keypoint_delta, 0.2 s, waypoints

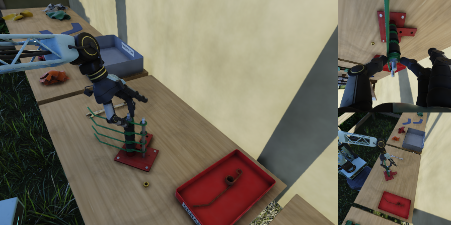R -112 503 562, 47 88 -6, 28 -9 96, 31, tips 0 -30 175, 30 95 176, 0 24 177, -30 103 174. Base. Camera 716, 6 64 77, 100 -9 0

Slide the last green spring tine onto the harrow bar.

R500500500504499514496502486t500506499i500501500m500491498r500502499 B500500500
